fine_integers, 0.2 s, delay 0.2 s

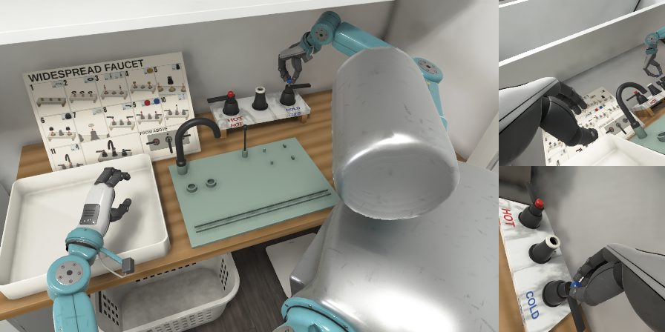R 541 -536 152, -1 -11 -99, 99 -11 0, 10, tips 15 33 124, 21 59 125, 4 58 126. L 588 109 148, 35 -78 -52, -37 39 -84, 40, tips 15 -19 124, 21 -75 125, 4 -74 125. Base. Camera 81 375 709, 40 -60 -69, -82 -57 2
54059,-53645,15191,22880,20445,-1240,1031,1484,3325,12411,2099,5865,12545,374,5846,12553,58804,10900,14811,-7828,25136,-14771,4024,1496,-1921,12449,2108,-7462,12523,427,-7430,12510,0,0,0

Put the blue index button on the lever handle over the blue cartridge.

54045,-53595,15020,22696,20230,-860,0,1488,4028,12211,2057,5386,12400,401,5516,12425,58792,10878,14799,-7826,25137,-14773,4043,1450,-1870,12417,2105,-7468,12520,425,-7472,12515,-4,-3,-4
